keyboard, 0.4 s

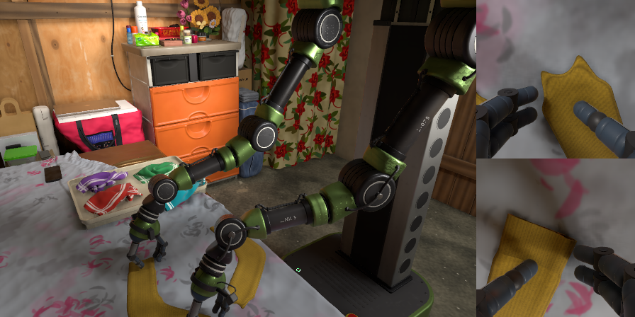R -275 695 785, -1 100 0, 74 1 67, 36, tips 0 -27 145, 12 26 146, -12 26 146. L -72 695 577, 0 100 0, -72 0 -70, 35, tips 0 27 145, 12 -26 147, -12 -25 146. Base. Camera 1192, 0 41 91, 100 0 0

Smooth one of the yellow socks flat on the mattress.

R> f4 L> f2
